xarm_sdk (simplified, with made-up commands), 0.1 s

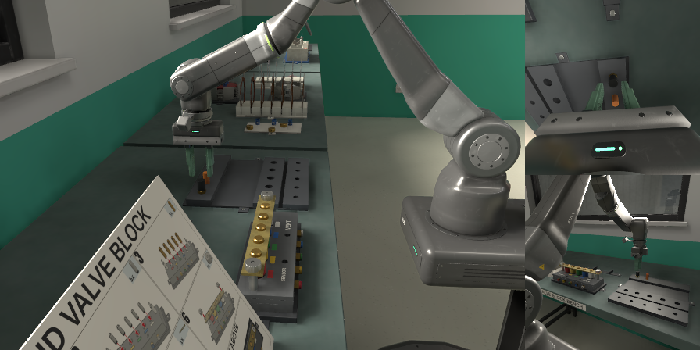R 658 -82 897, 0 0 -100, 100 -1 0, 32. Base. Camera 413 902 1316, 9 -91 -40, -100 -9 -1
arm.set_servo_cartesian([658.1, -82.5, 896.8, 179.9, 0.1, 89.3])
arm.set_gripper_position(250)
base.move(0.0, 0.0, 0.0)

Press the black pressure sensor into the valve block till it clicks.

arm.set_servo_cartesian([658.6, -81.7, 896.0, 179.9, 0.1, 89.3])
